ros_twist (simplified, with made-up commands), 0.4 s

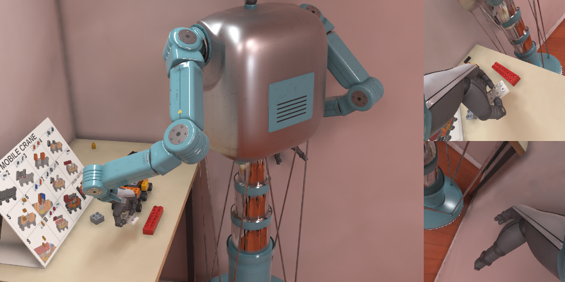R 93 -275 -12, -28 -30 -91, 87 33 -38, 96, tips 15 -12 123, 21 106 124, 4 106 125. L 24 464 54, -3 -2 -100, -54 84 0, 16, tips 17 -25 107, 17 -67 108, 6 -45 63. Base. Camera -1194 1030 982, 72 -52 -45, -59 -81 -1

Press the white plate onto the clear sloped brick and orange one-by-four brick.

right_twist: {linear: {x: 0.000, y: 0.000, z: 0.000}, angular: {x: 0.00, y: 0.00, z: 0.00}}
right_gripper: {position: 0.096}
right_thumb: {thumb_x: 0.000, thumb_y: 0.000, thumb_z: 0.000}
right_index: {index_x: 0.000, index_y: 0.000, index_z: 0.000}
right_middle: {middle_x: 0.000, middle_y: 0.000, middle_z: 0.000}
left_twist: {linear: {x: 0.204, y: -0.143, z: 0.048}, angular: {x: -0.01, y: 0.04, z: 0.21}}
left_gripper: {position: 0.000}
left_thumb: {thumb_x: 0.000, thumb_y: 0.000, thumb_z: 0.000}
left_index: {index_x: 0.000, index_y: 0.000, index_z: 0.000}
left_middle: {middle_x: 0.000, middle_y: 0.000, middle_z: 0.000}
cmd_vel: {linear: {x: 0.000, y: 0.000}, angular: {z: 0.000}}
